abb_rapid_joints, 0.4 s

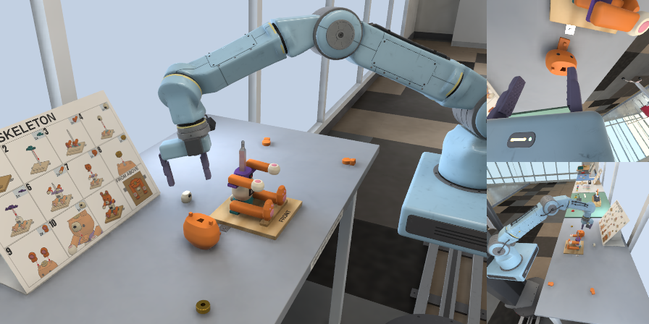R joints -31 60 7 55 -25 91 -108, 579 377 143, -23 -1 -97, -88 -43 21, 72. Torso joints 546. Camera 103 1110 599, 41 -80 -44, -89 -46 0
MoveAbsJ [-31.0,59.5,6.8,55.4,-25.4,91.2,-108.3], vmax, fine, tool0;
g_MoveTo 71.7;
Set_torso [545.8];

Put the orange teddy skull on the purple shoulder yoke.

MoveAbsJ [-33.8,59.6,13.9,57.5,-33.0,79.3,-133.3], vmax, fine, tool0;
